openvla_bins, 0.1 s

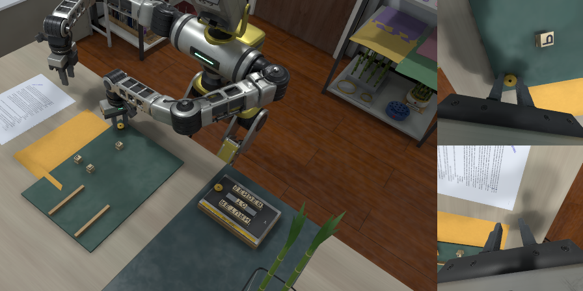R -528 -237 1352, -13 63 77, 21 -74 64, 35. L -350 -73 1374, -12 63 77, -87 30 -39, 25. Base. Camera 1075, 13 -63 -77

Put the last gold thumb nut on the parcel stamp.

128 128 128 128 128 128 81 128 128 128 128 128 128 47 128 128 128
